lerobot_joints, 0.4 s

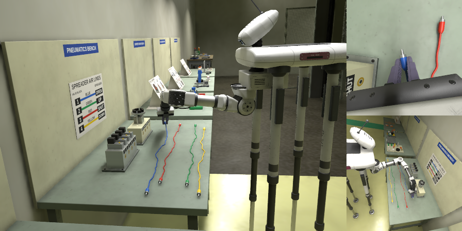R joints -13 101 98 99 -97 -55 -5, 677 -401 864, 7 -42 -90, -99 -17 0, 15. Torso joints 579. Base. Camera 622 1487 1420, 0 -97 -26, -100 2 -5
{"j1.pos": -12.8, "j2.pos": 100.8, "j3.pos": 98.4, "j4.pos": 99.2, "j5.pos": -96.9, "j6.pos": -54.8, "j7.pos": -5.4, "grip.pos": 13, "t1.pos": 579.4, "forward.pos": 0.0, "left.pos": 0.0, "turn_left.pos": 0.0}

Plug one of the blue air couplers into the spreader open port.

{"j1.pos": -17.4, "j2.pos": 108.0, "j3.pos": 97.2, "j4.pos": 108.9, "j5.pos": -88.8, "j6.pos": -57.4, "j7.pos": -39.9, "grip.pos": 0, "t1.pos": 580.0, "forward.pos": 0.0, "left.pos": 0.2, "turn_left.pos": 0.0}
